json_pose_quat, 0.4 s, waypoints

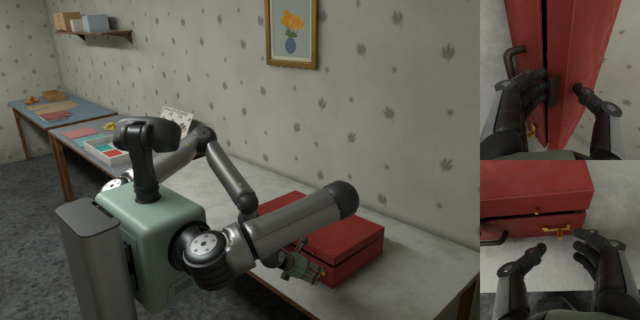R 528 -162 89, 77 -1 -64, -3 -100 -2, 43, tips 0 -31 145, 23 29 147, 0 29 147, -23 29 147. L 606 16 121, 79 -1 -61, 61 -4 79, 42, tips 0 30 145, 23 -29 147, 0 -29 147, -23 -29 146. Base. Camera -362 -874 949, 60 71 -36, 74 -66 -6
{"right": {"position": [0.528, -0.162, 0.089], "rotation": [0.002, -0.906, 0.015, -0.422], "gripper": 0.043, "thumb": [0.000, -0.031, 0.145], "index": [0.023, 0.029, 0.147], "middle": [0.000, 0.029, 0.147], "ring": [-0.023, 0.029, 0.147]}, "left": {"position": [0.606, 0.016, 0.121], "rotation": [0.310, 0.648, 0.621, 0.314], "gripper": 0.042, "thumb": [0.000, 0.030, 0.145], "index": [0.023, -0.029, 0.147], "middle": [0.000, -0.029, 0.147], "ring": [-0.023, -0.029, 0.146]}, "base": [0.000, 0.000, 0.000]}

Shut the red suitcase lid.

{"right": {"index": [0.023, 0.030, 0.146]}, "left": {"position": [0.602, 0.017, 0.115], "gripper": 0.040, "index": [0.023, -0.027, 0.146], "middle": [0.000, -0.027, 0.147]}}
